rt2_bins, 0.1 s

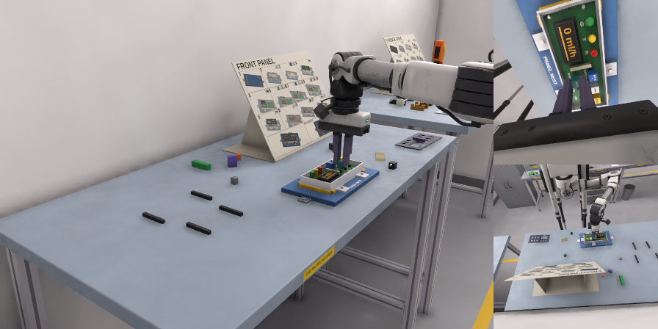R 570 179 59, 0 0 -100, 100 -1 0, 13. Base. Camera 132 1143 416, 57 -75 -34, -80 -60 0

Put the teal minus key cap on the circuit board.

0 128 128 126 128 128 128 255 128 128 128
